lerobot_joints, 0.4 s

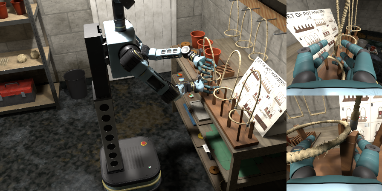R joints 41 15 -89 69 -52 -60 -147, 610 -37 829, 99 7 -9, 6 -99 -12, 94, tips 19 -55 132, 19 56 131, -19 55 131, -19 -55 131. L joints 24 11 -29 84 79 -40 31, 587 -45 949, 47 -86 -19, -88 -48 0, 31, tips 19 24 131, 19 -24 131, -19 -24 131, -19 24 131. Torso joints 712. Base. Camera -63 -1539 1931, 11 80 -59, 98 -18 -7
{"right_j1.pos": 41.4, "right_j2.pos": 15.2, "right_j3.pos": -88.7, "right_j4.pos": 69.0, "right_j5.pos": -51.8, "right_j6.pos": -60.4, "right_j7.pos": -146.7, "right_grip.pos": 84, "right_thumb_x.pos": 18.6, "right_thumb_y.pos": -54.6, "right_thumb_z.pos": 131.5, "right_index_x.pos": 18.6, "right_index_y.pos": 55.5, "right_index_z.pos": 131.2, "right_middle_x.pos": -18.6, "right_middle_y.pos": 54.9, "right_middle_z.pos": 131.3, "right_ring_x.pos": -18.6, "right_ring_y.pos": -54.6, "right_ring_z.pos": 131.0, "left_j1.pos": 24.4, "left_j2.pos": 10.8, "left_j3.pos": -28.8, "left_j4.pos": 83.8, "left_j5.pos": 79.4, "left_j6.pos": -39.8, "left_j7.pos": 31.0, "left_grip.pos": 28, "left_thumb_x.pos": 18.8, "left_thumb_y.pos": 23.7, "left_thumb_z.pos": 130.9, "left_index_x.pos": 18.6, "left_index_y.pos": -23.6, "left_index_z.pos": 130.9, "left_middle_x.pos": -18.6, "left_middle_y.pos": -23.6, "left_middle_z.pos": 131.1, "left_ring_x.pos": -18.6, "left_ring_y.pos": 24.0, "left_ring_z.pos": 131.5, "t1.pos": 712.2, "forward.pos": 0.0, "left.pos": 0.0, "turn_left.pos": 0.0}

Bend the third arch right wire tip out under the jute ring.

{"right_j1.pos": 40.4, "right_j2.pos": 17.0, "right_j3.pos": -89.2, "right_j4.pos": 72.7, "right_j5.pos": -52.6, "right_j6.pos": -61.6, "right_j7.pos": -147.0, "right_grip.pos": 84, "right_thumb_x.pos": 18.6, "right_thumb_y.pos": -54.5, "right_thumb_z.pos": 131.6, "right_index_x.pos": 18.6, "right_index_y.pos": 55.6, "right_index_z.pos": 131.1, "right_middle_x.pos": -18.6, "right_middle_y.pos": 55.1, "right_middle_z.pos": 131.2, "right_ring_x.pos": -18.6, "right_ring_y.pos": -55.0, "right_ring_z.pos": 130.9, "left_j1.pos": 25.6, "left_j2.pos": 7.2, "left_j3.pos": -30.2, "left_j4.pos": 79.1, "left_j5.pos": 78.5, "left_j6.pos": -37.4, "left_j7.pos": 29.1, "left_grip.pos": 9, "left_thumb_x.pos": 18.8, "left_thumb_y.pos": 16.2, "left_thumb_z.pos": 129.1, "left_index_x.pos": 18.6, "left_index_y.pos": -12.6, "left_index_z.pos": 127.6, "left_middle_x.pos": -18.6, "left_middle_y.pos": -12.3, "left_middle_z.pos": 127.8, "left_ring_x.pos": -18.6, "left_ring_y.pos": 11.3, "left_ring_z.pos": 127.8, "t1.pos": 712.2, "forward.pos": 0.1, "left.pos": 0.2, "turn_left.pos": 0.0}
